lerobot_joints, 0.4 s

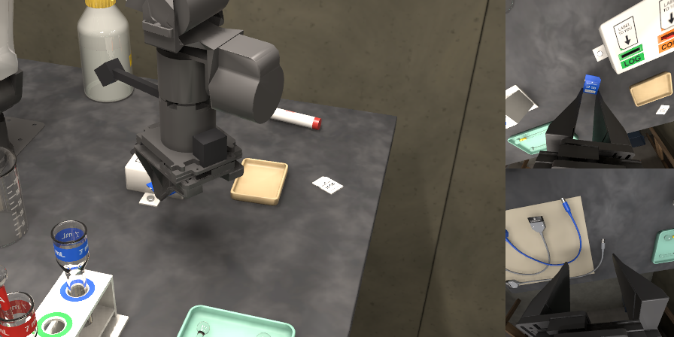R joints -1 26 71 84 87 -3, 399 -297 127, -1 5 -100, -4 100 5, 75. L joints 16 14 103 63 90 -21, 340 234 59, -1 0 -100, 61 79 0, 23. Camera 604 -421 579, -20 79 -57, 97 26 2
{"right_j1.pos": -0.6, "right_j2.pos": 26.0, "right_j3.pos": 71.4, "right_j4.pos": 83.5, "right_j5.pos": 87.2, "right_j6.pos": -2.9, "right_grip.pos": 100, "left_j1.pos": 16.4, "left_j2.pos": 14.2, "left_j3.pos": 102.8, "left_j4.pos": 63.4, "left_j5.pos": 89.9, "left_j6.pos": -21.2, "left_grip.pos": 31}

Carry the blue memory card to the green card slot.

{"right_j1.pos": -0.6, "right_j2.pos": 26.0, "right_j3.pos": 71.4, "right_j4.pos": 83.5, "right_j5.pos": 87.2, "right_j6.pos": -2.9, "right_grip.pos": 100, "left_j1.pos": 22.4, "left_j2.pos": 7.1, "left_j3.pos": 115.2, "left_j4.pos": 58.3, "left_j5.pos": 89.9, "left_j6.pos": -52.0, "left_grip.pos": 29}
